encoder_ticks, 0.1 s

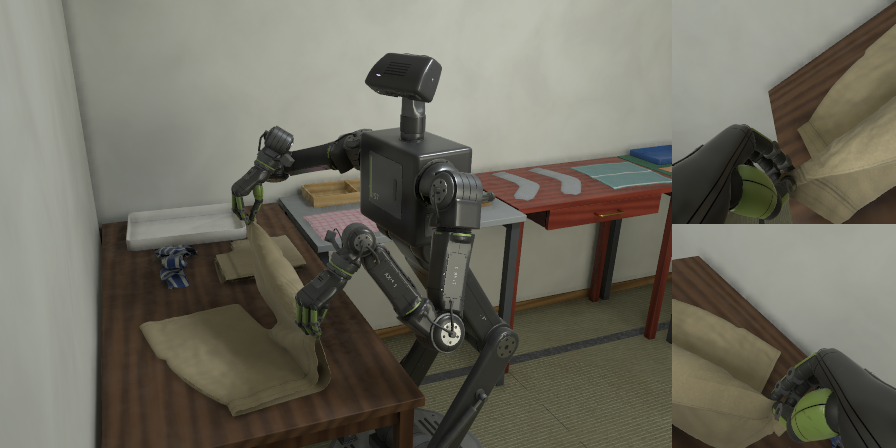R joints 61 52 -42 136 59 -107 63, 398 -201 286, -3 1 -100, 100 0 -3, 0, tips 17 46 122, 24 56 126, 4 54 124, -12 50 122, -27 51 109. L joints 15 19 -6 135 16 -110 18, 407 221 173, 0 0 -100, -100 -1 0, 0, tips 17 -45 121, 23 -58 126, 4 -55 124, -12 -52 122, -28 -54 109. Torso joints 447. Base. Camera 895 1327 899, -41 -83 -37, -89 45 -1
2739,2639,1575,3595,2716,830,2767,0,17,46,122,24,56,126,4,54,124,-12,50,122,-27,51,109,2221,2259,1985,3587,2228,793,2257,0,17,-45,121,23,-58,126,4,-55,124,-12,-52,122,-28,-54,109,447,0,0,2048

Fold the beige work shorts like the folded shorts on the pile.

2739,2639,1575,3595,2716,830,2768,0,18,66,111,20,39,119,5,48,121,-12,50,122,-27,51,109,2221,2259,1985,3587,2228,793,2256,0,19,-65,111,20,-41,118,4,-51,121,-12,-53,122,-28,-54,109,447,0,0,2048
